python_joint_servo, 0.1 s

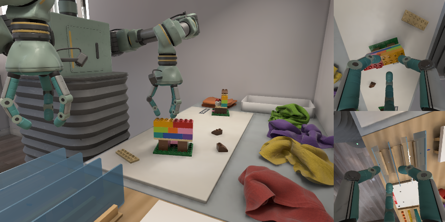R joints 126 73 -120 129 -113 105 -113, 349 -353 199, 0 1 -100, 68 -73 0, 47, tips 0 -32 147, 28 16 147, -27 16 146. L joints 101 12 -104 101 -108 91 -91, 448 -6 147, 0 0 -100, -87 -50 0, 45, tips 0 31 146, 26 -15 147, -26 -15 147. Torso joints 357. Base. Camera 758 -608 317, -45 86 -24, 89 46 0
right.servo_j([2.199, 1.276, -2.099, 2.260, -1.967, 1.834, -1.970])
right.gripper.move(0.047)
right.move_thumb(0.000, -0.032, 0.147)
right.move_index(0.028, 0.016, 0.147)
right.move_middle(-0.027, 0.016, 0.146)
left.servo_j([1.768, 0.212, -1.816, 1.762, -1.893, 1.595, -1.585])
left.gripper.move(0.045)
left.move_thumb(0.000, 0.031, 0.146)
left.move_index(0.026, -0.015, 0.147)
left.move_middle(-0.026, -0.015, 0.147)
torso.move(0.357)
base.move(0.000, 0.000, 0.000)

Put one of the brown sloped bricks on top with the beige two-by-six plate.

right.servo_j([2.245, 1.383, -2.135, 2.271, -2.041, 1.920, -1.999])
right.move_middle(-0.027, 0.016, 0.147)
left.servo_j([1.731, 0.238, -1.784, 1.694, -1.934, 1.650, -1.294])
left.gripper.move(0.047)
left.move_index(0.027, -0.016, 0.147)
left.move_middle(-0.027, -0.016, 0.147)
torso.move(0.358)
